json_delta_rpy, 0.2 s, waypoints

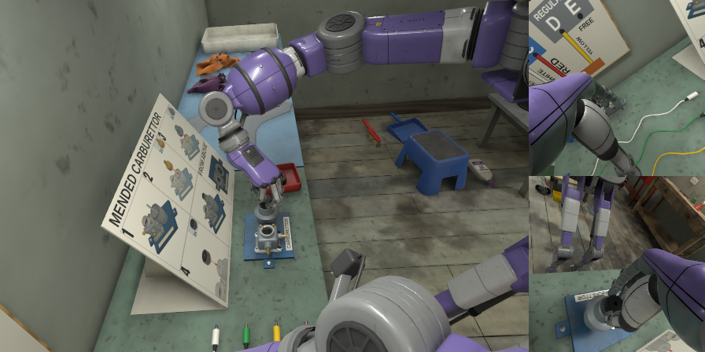R 515 -184 102, 0 -1 -100, -74 68 0, 20, tips 15 28 124, 24 63 126, 6 64 125, -10 41 57. L 537 237 200, 0 0 -100, -100 0 0, 96, tips 15 12 123, 21 -106 124, 4 -106 125, -13 -107 122. Camera 500 348 623, 2 -76 -65, -100 2 -6

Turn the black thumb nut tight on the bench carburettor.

{"right": {"position": {"x": 0.5, "y": 0.5, "z": 0.5}, "rotation": {"roll": 0.4, "pitch": -0.4, "yaw": -29.1}, "grip": 0.06, "thumb": {"thumb_x": 1.9, "thumb_y": 13.1, "thumb_z": -3.9}, "index": {"index_x": -1.6, "index_y": -8.8, "index_z": -2.8}, "middle": {"middle_x": -0.2, "middle_y": -5.6, "middle_z": -2.2}, "ring": {"ring_x": 0.0, "ring_y": 0.1, "ring_z": -0.9}}, "left": {"position": {"x": 0.2, "y": 0.1, "z": -0.2}}}
